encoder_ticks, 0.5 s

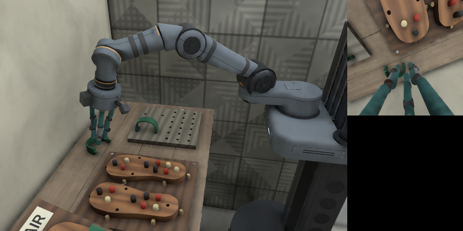R joints -2 -22 52 52 -24 75 -15, 722 215 76, 22 4 -97, -33 94 -3, 28. Torso joints 693. Camera 339 926 648, 15 -83 -54, -98 -17 0
2026,1795,2638,2641,1774,2898,1874,28,693

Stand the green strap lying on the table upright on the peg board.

2083,1851,2683,2613,1817,2883,1790,28,693
